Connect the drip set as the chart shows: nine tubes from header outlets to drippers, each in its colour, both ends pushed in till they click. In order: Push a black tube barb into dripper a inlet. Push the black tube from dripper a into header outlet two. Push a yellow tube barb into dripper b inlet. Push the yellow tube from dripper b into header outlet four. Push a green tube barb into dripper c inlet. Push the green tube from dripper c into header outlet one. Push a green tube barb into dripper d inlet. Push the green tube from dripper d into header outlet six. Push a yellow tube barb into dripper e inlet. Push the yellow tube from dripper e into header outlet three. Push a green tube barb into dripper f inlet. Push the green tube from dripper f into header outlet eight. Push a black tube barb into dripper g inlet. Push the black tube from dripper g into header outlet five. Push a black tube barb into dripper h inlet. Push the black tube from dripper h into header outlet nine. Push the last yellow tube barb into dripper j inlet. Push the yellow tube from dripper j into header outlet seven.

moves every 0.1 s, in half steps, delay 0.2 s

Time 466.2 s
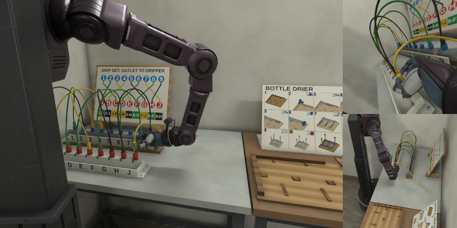C516 R464586436416532457455501589003t515528590i515549591m506538552r492536547l482535543e520511417

hold
hold
R498506500511500489500
R498512502521500481500
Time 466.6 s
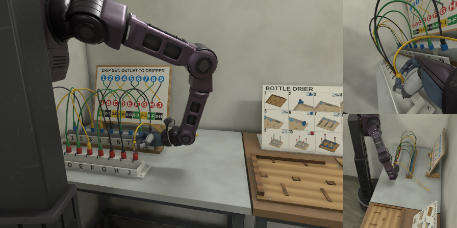C516 R464586436416532457455501589003t515528590i515549591m506538552r492536547l482535543e520511417

R498514500517500485500
R498514500506500494500
R498514500
R498512500
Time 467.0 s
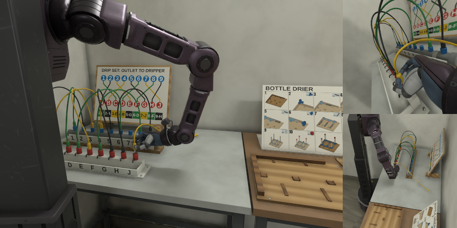C516 R464589436419544461455496589003t515528590i515549591m506538552r492536547l482535543e521510416

R500512498
R500512498t499506498i501493497
Rt499507497i501492496
Rt500509496i502491495
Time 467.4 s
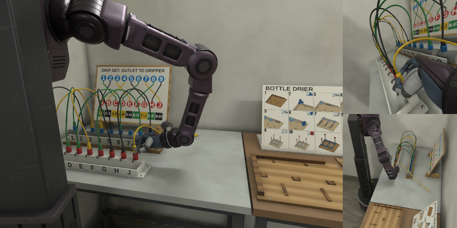C516 R464591436419544461455496589003t516528590i515549591m506538552r492536547l482535543e520512417

R500504498t500510496i502489494
Rt500511495
Ri502488493
hold
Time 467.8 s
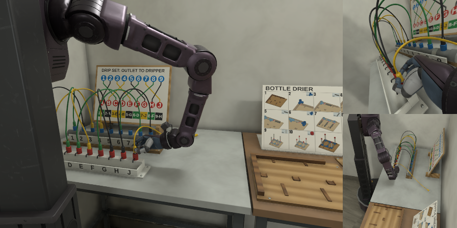C516 R464591436419544461455496589002t516529590i517549591m506538552r492536547l482535543e520512417

Rt500511495
hold
hold
hold
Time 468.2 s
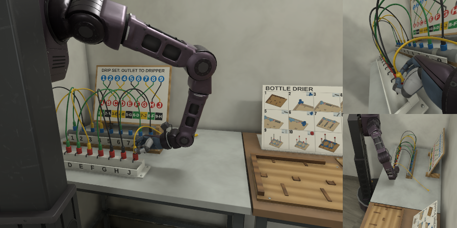C516 R464591436419544461455496589002t516529590i515549591m506538552r492536547l482535543e520512417

R502506496t500514494i503486491m500500501
R504508496t501518490i504482487
R504510496
R504512496i504481486
